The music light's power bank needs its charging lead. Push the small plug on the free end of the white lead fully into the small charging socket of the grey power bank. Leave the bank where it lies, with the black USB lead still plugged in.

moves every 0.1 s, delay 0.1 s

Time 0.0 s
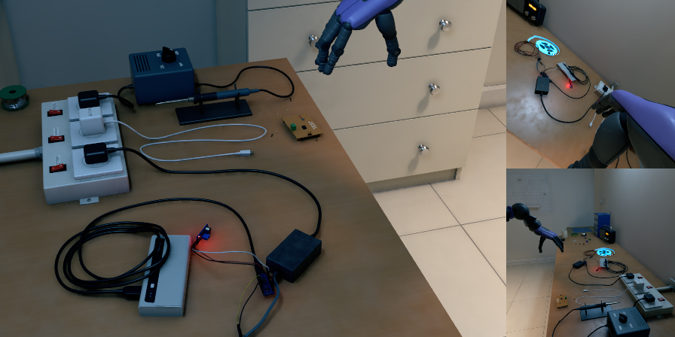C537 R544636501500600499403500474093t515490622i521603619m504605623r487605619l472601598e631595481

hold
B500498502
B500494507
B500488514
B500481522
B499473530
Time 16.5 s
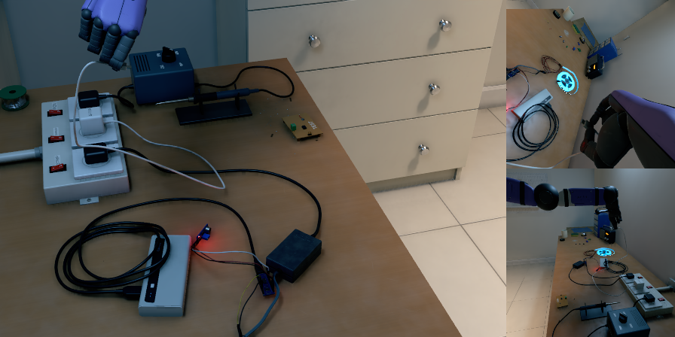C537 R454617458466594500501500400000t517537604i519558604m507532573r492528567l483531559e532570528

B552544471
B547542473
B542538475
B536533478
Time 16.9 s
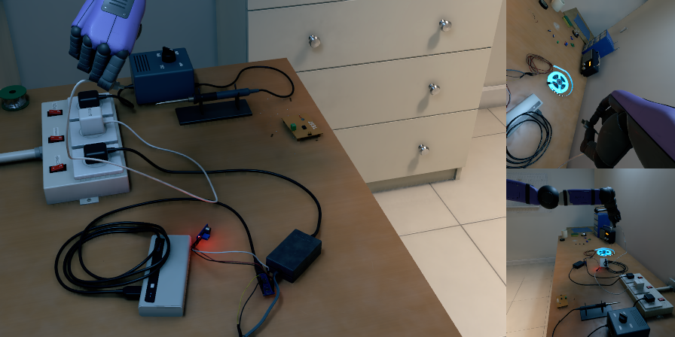C537 R454617446466594502493500400000t517537604i519558604m507532573r492528567l483531559e537570509

B529529481
B522524485
B516517490
B510509494
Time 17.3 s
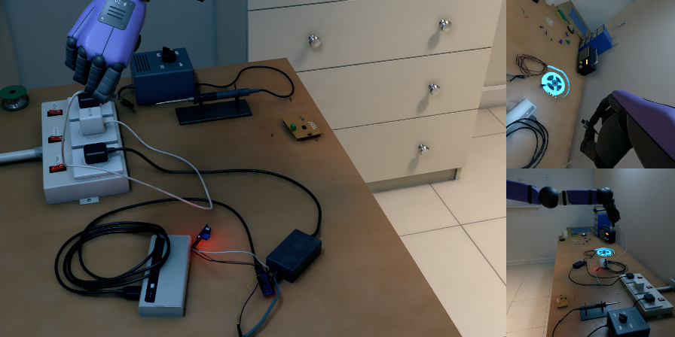C537 R454617439466594504488500401000t517537604i519558604m507532573r492528567l483531559e540570497

hold
hold
hold
hold
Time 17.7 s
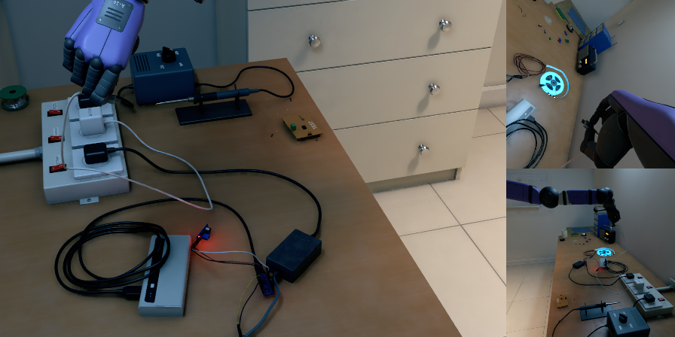C537 R454617439466594505487500401000t517537604i519558604m507532573r492528567l483531559e541570494

hold
hold
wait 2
R500502500
R500506500e500506500
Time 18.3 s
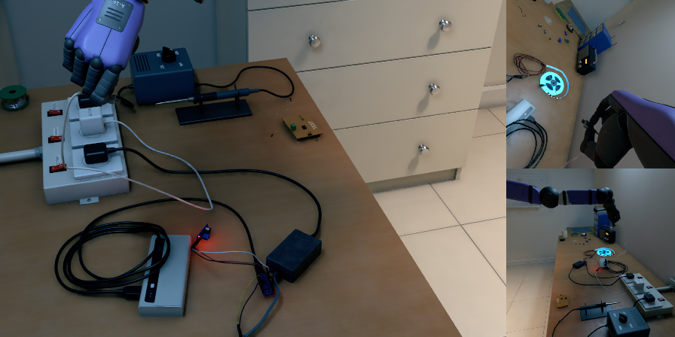C537 R454617438466594505487500401000t517537604i519558604m507532573r492528567l483531559e541570494

R500512500e500512500
R500517500e500518500
R500520500e500521500
R500525500e500524500
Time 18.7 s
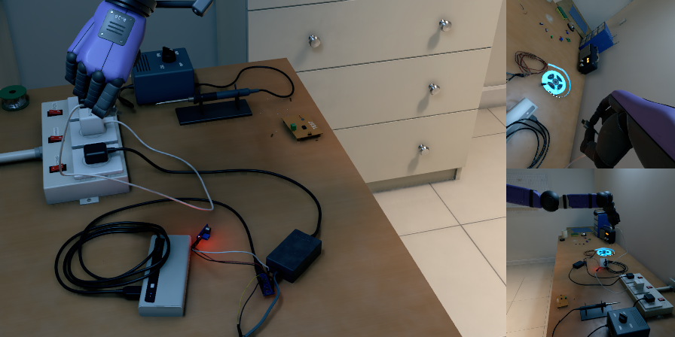C537 R454622438466594505487500401000t517537604i519558604m507532573r492528567l483531559e541574494

R500529500e501526500
R500527500e501525500
R500523500e500523500
R500522500e500523500
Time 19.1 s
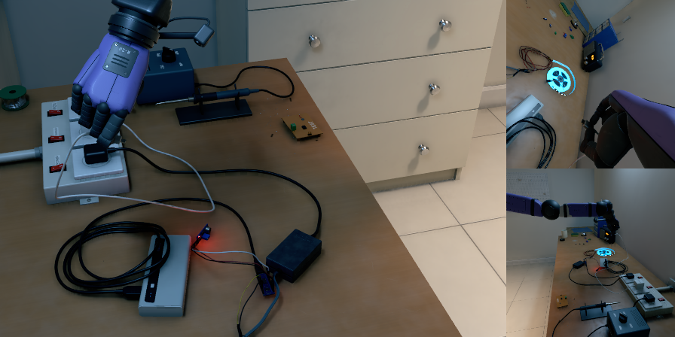C537 R454633438466594505487500401000t517537604i519558604m507532573r492528567l483531559e541584494

R500522500e500523500
R500524500e500524500
R500524500e500524500
R500523500e500523500
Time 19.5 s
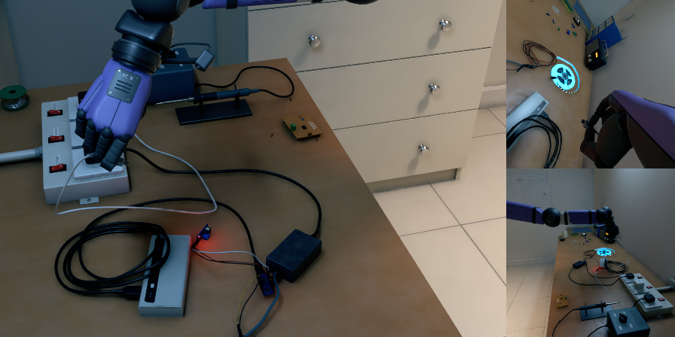C537 R454643438466594505487500401000t517537604i519558604m507532573r492528567l483531559e541594494

R500522500e500523500
R500523500e500523500
R500522500e500522500
R500521500e500522500
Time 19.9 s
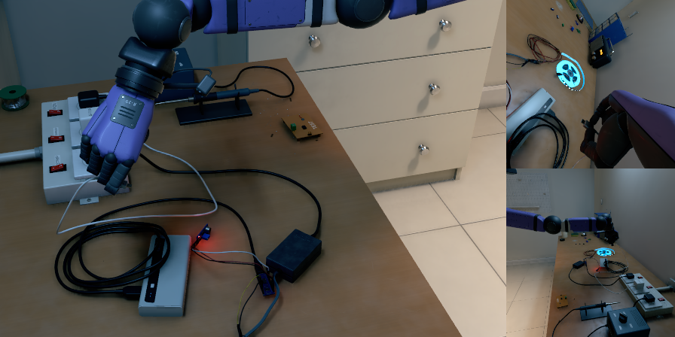C537 R454652438466594505487500401000t517537604i519558604m507532573r492528567l483531559e541603494

R500523500e500524500
R500524500e500524500
R500524500e500524500
R500524500e500524500
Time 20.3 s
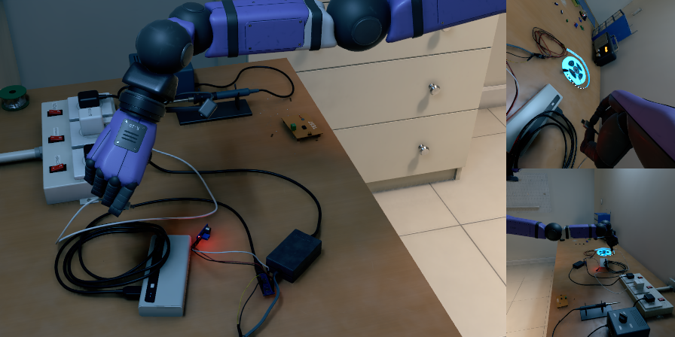C537 R454662438466594505487500401000t517537604i519558604m507532573r492528567l483531559e541613494

R500523500e500523500
R500522500e500522500
R500521500e500522500
R500520500e500521500
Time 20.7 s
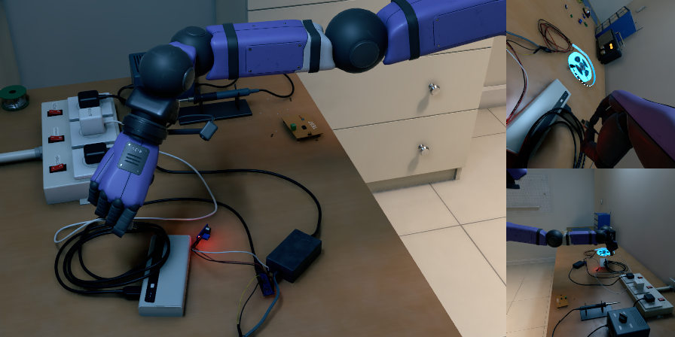C537 R454671438466594505487500401000t517537604i519558604m507532573r492528567l483531559e541622494

R500517500e499519500
R500512500e499515500
R500507500
hold
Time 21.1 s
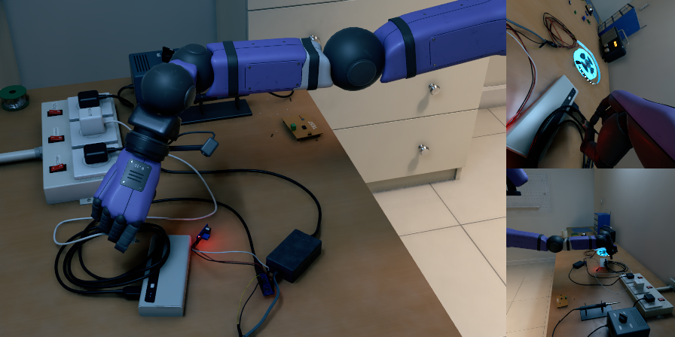C537 R454677438466594505487500401000t517537604i519558604m507532573r492528567l483531559e541630494

hold
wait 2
R500500500
hold
Rt502503498r500501498
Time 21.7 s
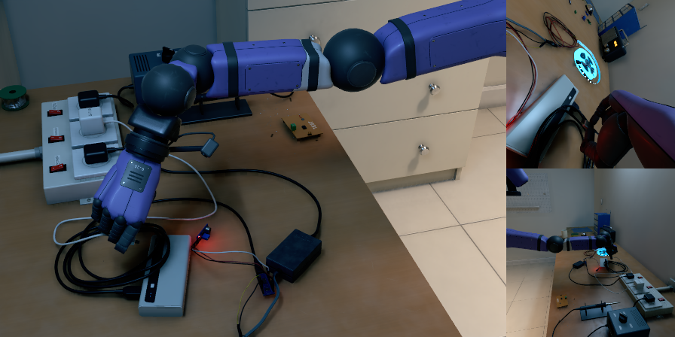C537 R454677438466594505487500401000t517537604i519558604m507532573r492528567l483531559e541630494

hold
hold
hold
hold
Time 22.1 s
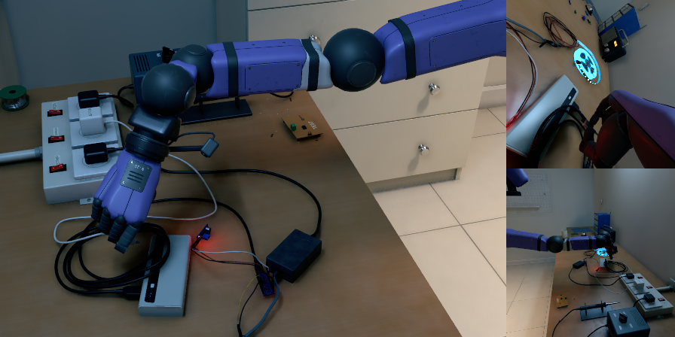C537 R454677438466594505487500401000t519537604i519558604m507532573r492529566l483531559e541630494

R500513504
R500525507
R501529507
R501522503
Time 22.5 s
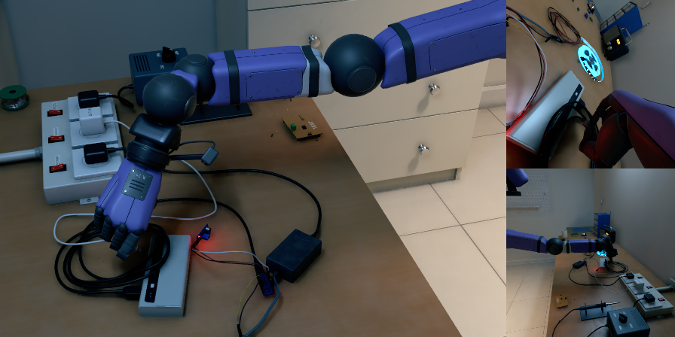C537 R454683440466594505487500401000t519536604i519558604m507532573r492529566l483531559e541633495

R500515500
R500511500
R500506500
R501504500
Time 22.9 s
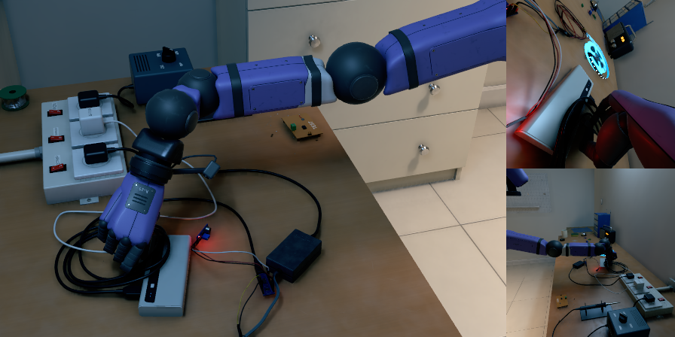C537 R454689441466594505487500401000t519536604i519558604m507532573r492529566l483531559e542637495

Rt499503498
hold
hold
hold
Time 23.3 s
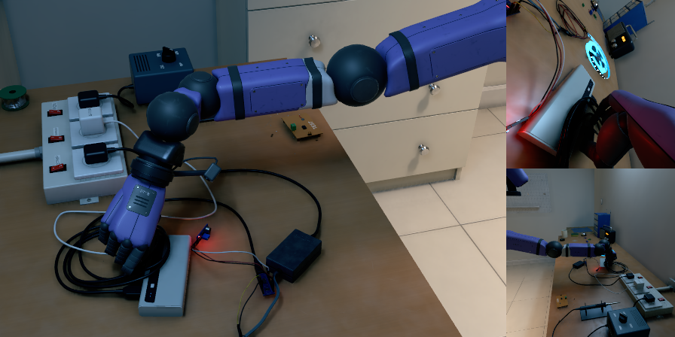C537 R454690441466594505487500401000t518537604i519558604m507532573r492529566l483531559e543638495

R501500500
R502501500
R502501500
R502500500
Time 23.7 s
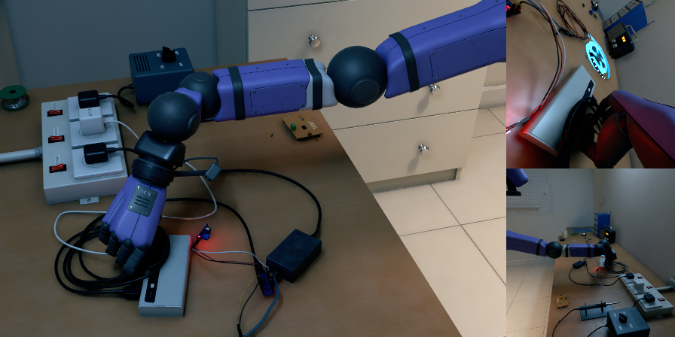C537 R455690441466594505487500401000t518537604i519558604m507532573r492529566l483531559e543638495

hold
R502500500
R503501500
R504501500
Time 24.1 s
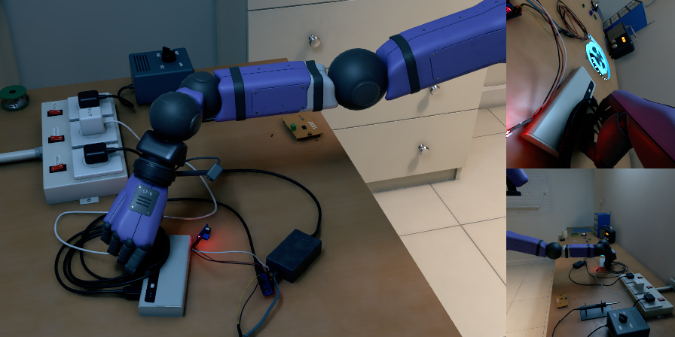C537 R455690440466594505487500401000t518537604i519558604m507532573r492529566l483531559e543640495

hold
hold
hold
R501501500
R501502500
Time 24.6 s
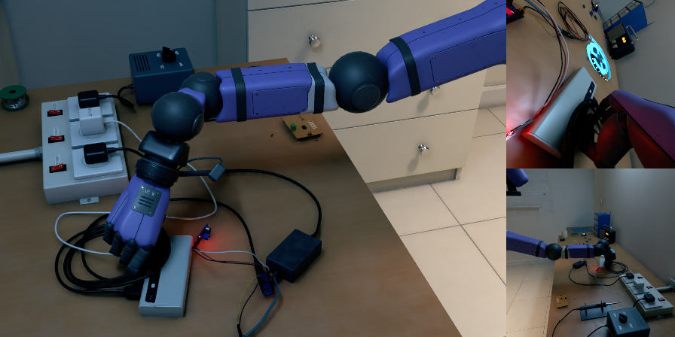C537 R456690441466594505487500401000t518537604i519558604m507532573r492529566l483531559e544641496

R501504500
R501504500
R501504500
R501504500
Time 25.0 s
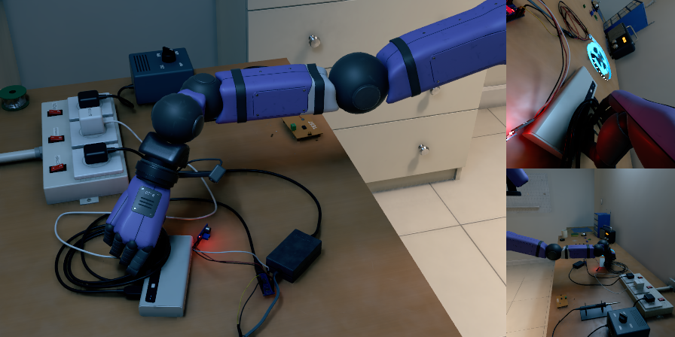C537 R456691440466594504487500401000t518537604i519558604m507532573r492529566l483531559e544641496

hold
hold
hold
Rm500501501r499500499l501500502
Rt500499500i500501500m500501506r499500503l500500506
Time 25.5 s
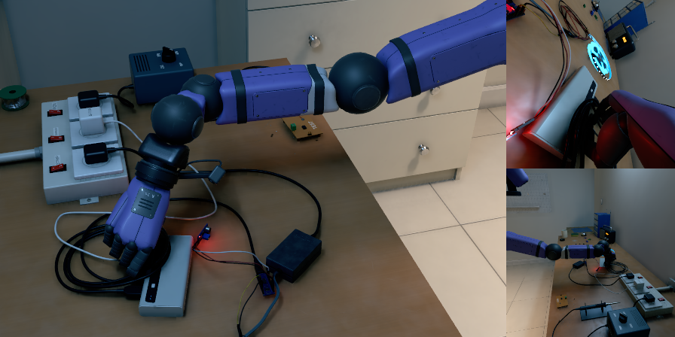C537 R456691440466594504487500401000t518537604i519558604m507532573r492529566l483531559e544641495

Rt500495500i499506501r499501506l500499507
Rt500493501i499507501m499503511l500501507
Rt500494501i499507501r500501503l500501504
Rt500497500i499506501m500503507r500501503l500501503
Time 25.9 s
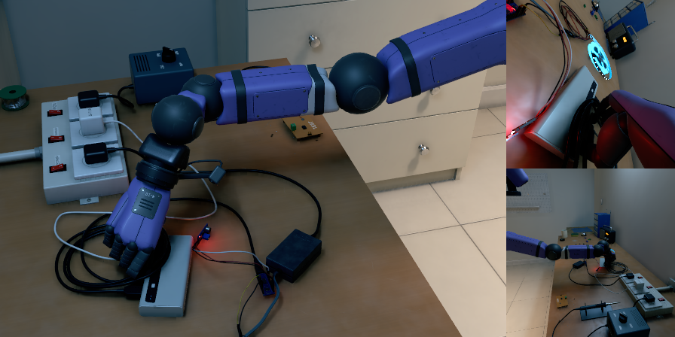C537 R456691441466594504487500401000t518533604i518562604m507534579r492530572l483530564e544642496

Ri499504501r500501503
R501501500i499503501r500501503l500501502
Rr500501503l500501502
Ri500501501l500501502
Rt500502499i500499500r500500501l500500503
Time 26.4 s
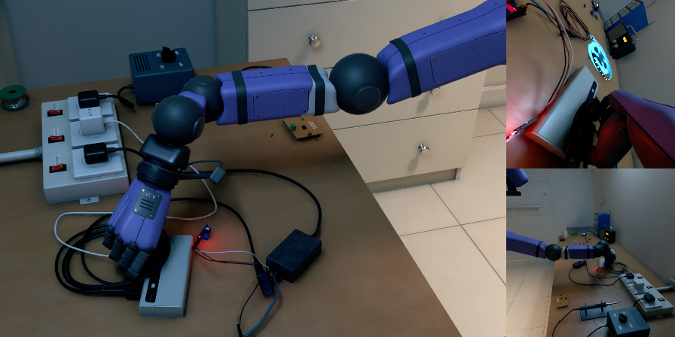C537 R456692441466594504487500401007t518530604i518567605m507536586r492532578l482532568e544642496

Rt500505498i500496498m500498496r500499496l501499499
Rl501499496
R501499500m500498496l502499496
R501493500t500497501i500501501m500501503r499500502l500501502e500493500
R501484500m500501503l500501502e500484500
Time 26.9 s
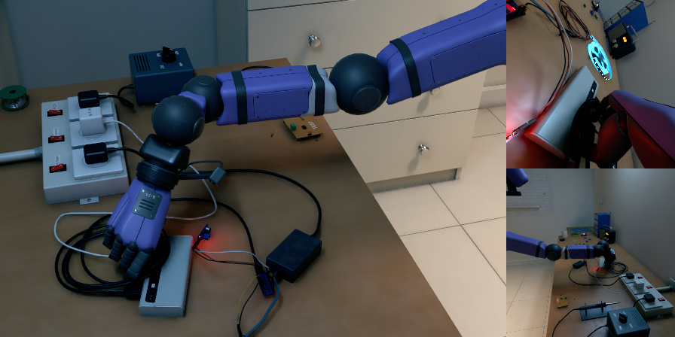C537 R456691440466594504487500401000t518534602i518564603m507535583r492531574l483531566e544642496

R500475500i500502502e500476500
R499471500t500498501m499501502l500501502e499474500
R499473500e499475500
R500476500e499477500
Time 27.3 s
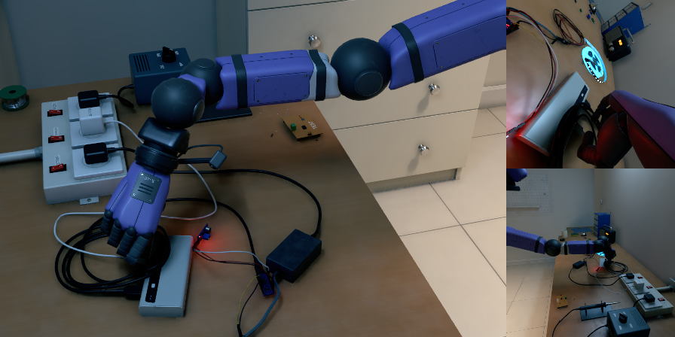C537 R456683440466594505487500401006t518531604i518566605m507536586r491531578l482532568e544634496

R500479500i500499500l500500502e500479500
R500480500e500480500
R500486500e501482500
R500493500e501489500
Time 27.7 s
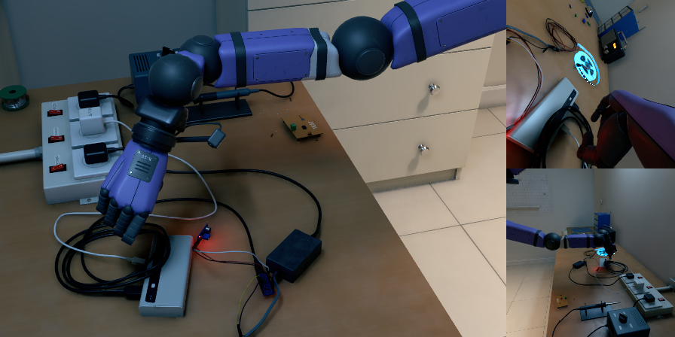C537 R456673441466594505487500401006t518530604i518566605m506536587r491531578l482532570e544625496

hold
hold
hold
hold
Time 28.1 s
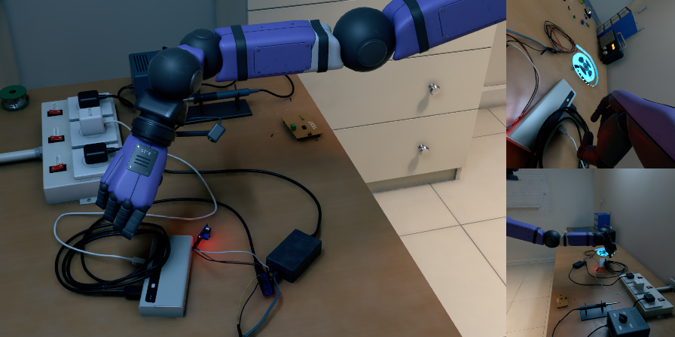C537 R456672441466594505487500401006t518530604i518565605m506536587r491531578l482532570e544622495

Ri499500500
Rt500496504i499505506m500502505
Rt501487512i499517513m499515521
Rt500472517i502531513m499536533
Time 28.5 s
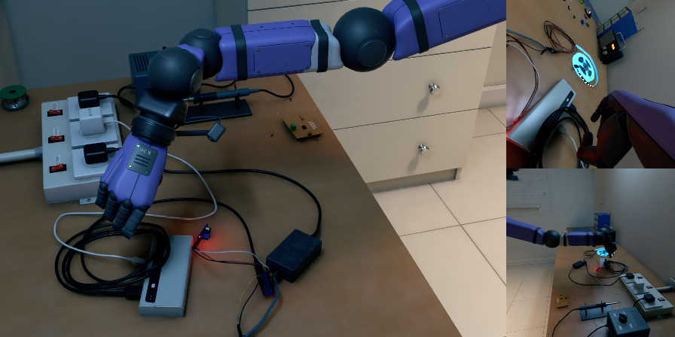C537 R456672441466594505487500401009t518528606i517568609m506537589r491531578l482532570e544622495

Rt496467514i504533507m498554530
Rt497475507i505522502m501549517
Rt498485501i505508500
Rt500493500m502516500
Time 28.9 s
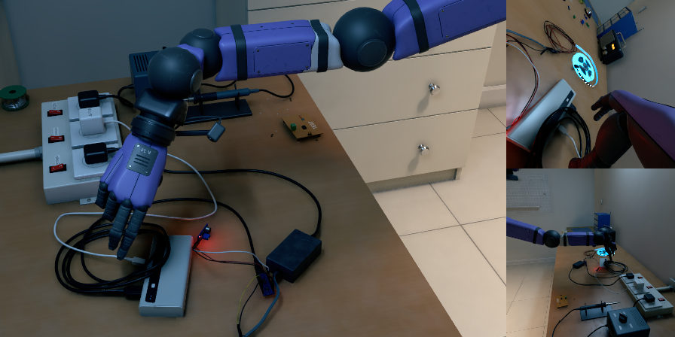C537 R456672441466594505487500401087t515495622i521602619m505591623r491531578l482532570e544622495

Ri502501500m501511500
R500500500499501499500t500505500i500497501m501495500
R500501501497507496500t500511500i500491503m500489500
R501501502496513493500t500511500m500490500
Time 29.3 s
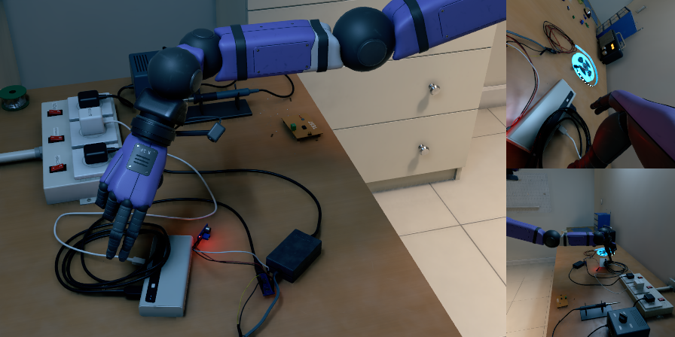C537 R456672440467594504486499401092t515493622i524601620m506599624r491531578l482532570e544622496

R501502503495516491500t500510499i500491502m500492499
R501502502494516491500t500504500i500496501m500496500
R500501502494516491500t500504500i500496501
R501501503494516491500t499503500i500496501m500499500
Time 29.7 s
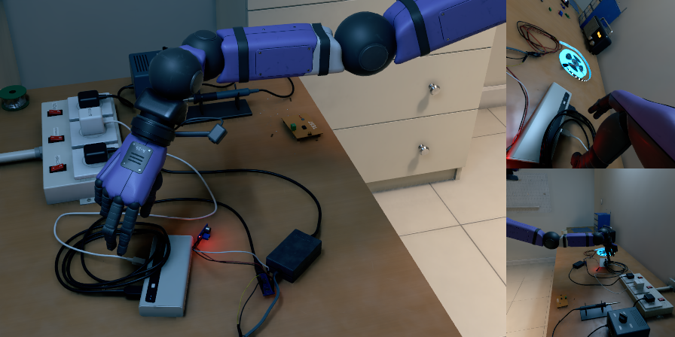C537 R457673441480598503464496407071t516504622i524591622m506588623r491531578l482532570e545624496

R501502503494516491500
R501503503494516491500t499500500i500499500m500499500
R500502502494516491500t500504500i500498500m500496499r501499497l501500499
R500502502494516492500t500501500i500502500m500499500r500500499l500500501
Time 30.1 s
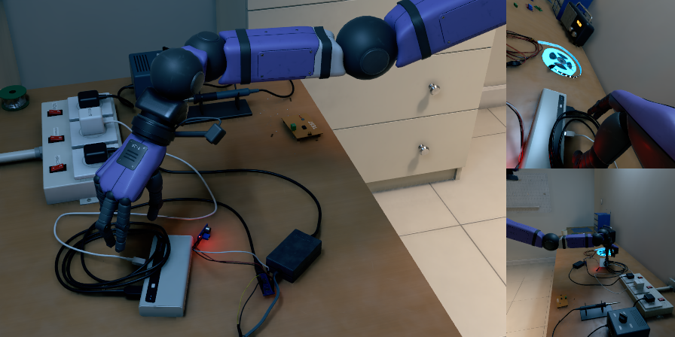C537 R458674442493600498443495418067t515506622i524588623m506588623r491531578l482532570e546626496

R500502503494516492500t501507500i500498500m500497500r500500497l501500499
R502502504494516491500t500499500i500501500m500502500r500501500l500501502
R501502503494516491500
R501502503494516491500r500500501
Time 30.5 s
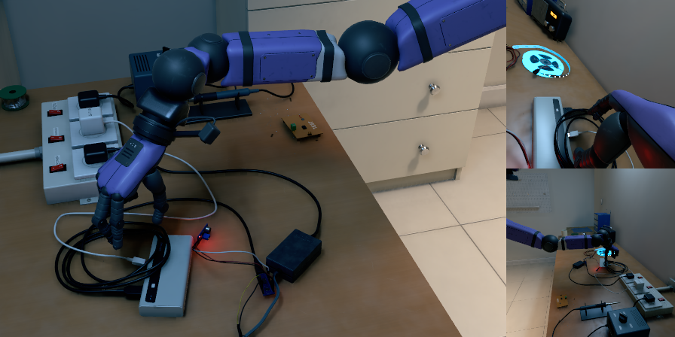C537 R459674443505599490426497433062t515510622i524587623m506586623r491531578l482532569e547628497

R501503503495515491500l500500501
R501502504495515491500i500499500
R501502503494516491500
R501502503494516491500
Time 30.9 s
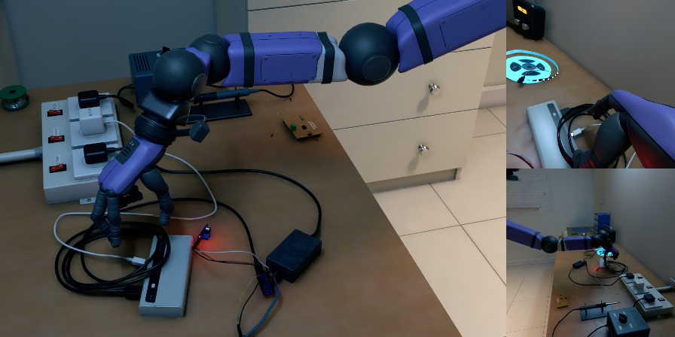C537 R459675444514597481413503451065t515508622i524588623m506587623r491531579l482532570e547629497

R502503503494516491500
R501502504494516491500
R502503504494516491500
R502503504494516491500
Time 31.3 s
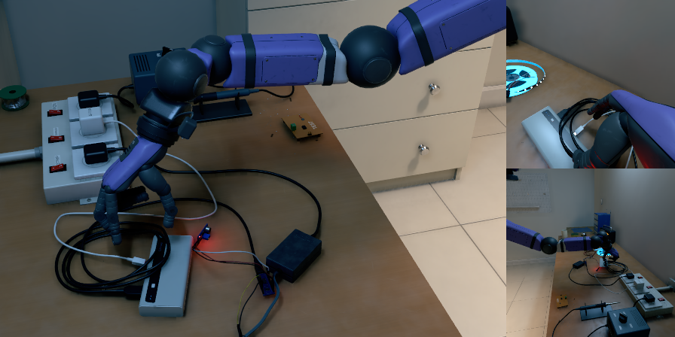C537 R460676445521593469405512472065t515508622i524587623m506587623r491531579l482532570e548631498

R502503503494516491500
R501503503495514492500
R501501502497509495500
R500500501
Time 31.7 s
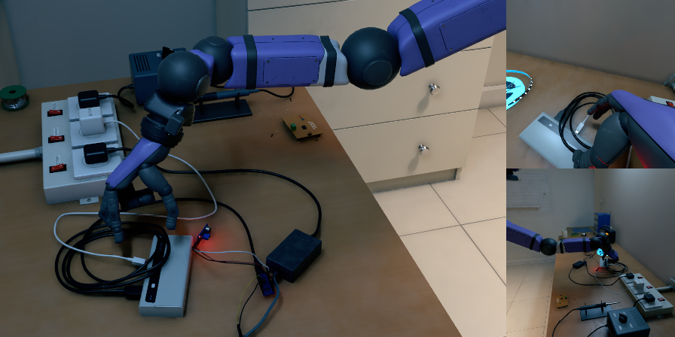C537 R461677446524587457403523491065t515508622i524587623m506587623r491531579l482532570e548632499

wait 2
R500500500
hold
R500502499
R498509495500498500500
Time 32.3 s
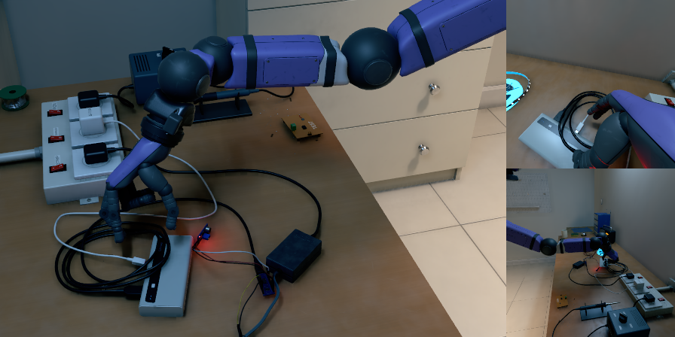C537 R461677446524587457403523492065t515508622i524587623m506587623r491531579l482532570e548632499

R497517491
R497518493500498500500
R499514497
R499508499
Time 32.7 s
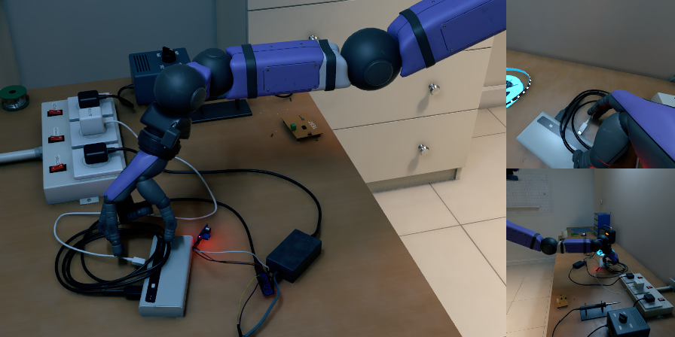C537 R460682444526587457403524490065t515508622i524587623m506588623r491531579l482532570e548632498

R500504498
hold
R500501498
R500501497502500500500
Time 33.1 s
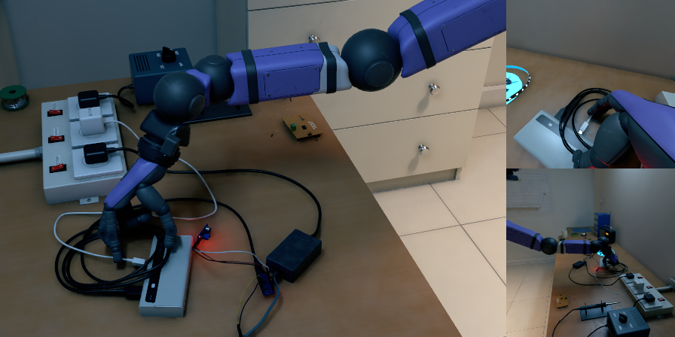C537 R460684443526587457403523489065t515507622i524587623m506588623r491531579l482532570e548632497

R500500495505500500500
R500500494510500500500
R500501495514501500500
R500502495515501500500
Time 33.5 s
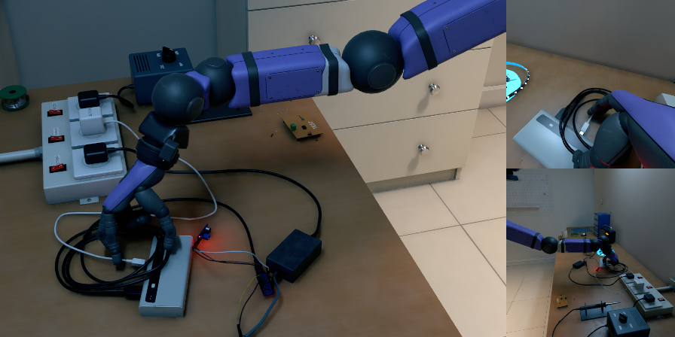C537 R460684442526590464403524491065t515507622i524587623m506588623r491531579l482532570e549632494

R501502494515500500500
R502502494515500499500
R503502494514500499500t501501500
R503503494513500500500
